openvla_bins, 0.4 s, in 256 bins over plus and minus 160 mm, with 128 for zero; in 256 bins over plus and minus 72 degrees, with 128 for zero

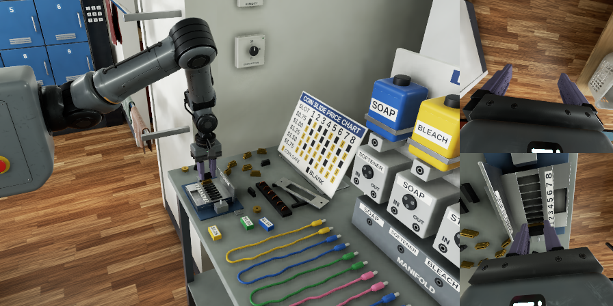R -80 73 1268, 0 86 51, -90 22 -37, 31. L -864 9 1474, 1 86 51, -93 19 -31, 94. Base. Camera 786, -1 -86 -51

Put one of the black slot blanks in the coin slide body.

131 134 127 127 130 130 0 128 128 128 128 128 128 255 128 128 128
